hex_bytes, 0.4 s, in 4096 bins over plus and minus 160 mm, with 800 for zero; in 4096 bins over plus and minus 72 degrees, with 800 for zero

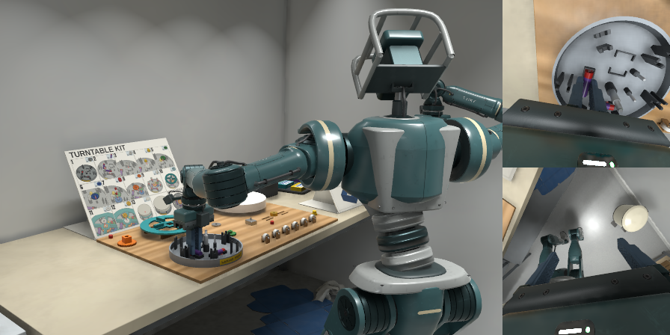R 599 268 1603, 0 100 -1, 97 0 25, 110. L -155 496 1279, -1 100 0, 64 1 77, 13. Base. Camera 531, 0 20 98, 100 -1 0

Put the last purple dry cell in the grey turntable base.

800800800800800800000800803879800800800FFF800800800
